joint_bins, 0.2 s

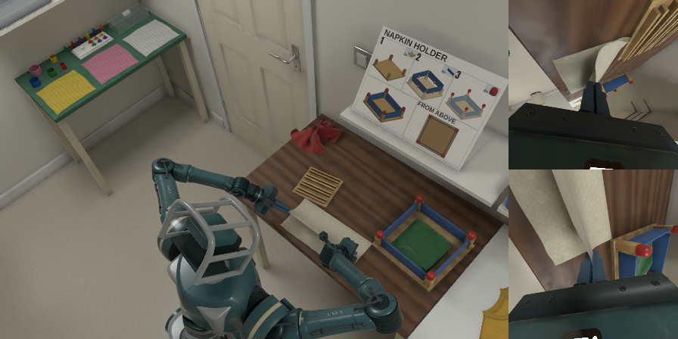R joints 113 44 -126 127 -129 61 4, 471 -168 822, 58 2 -81, 81 3 58, 2. L joints 83 70 -101 125 -102 23 -46, 441 136 831, 44 -69 -57, 81 4 58, 2. Torso joints 264. Base. Camera -168 -657 2369, 33 53 -78, 73 -67 -14

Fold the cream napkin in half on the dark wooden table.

123 129 126 134 113 132 138 0 120 131 128 132 106 121 140 0 128 128 128 128
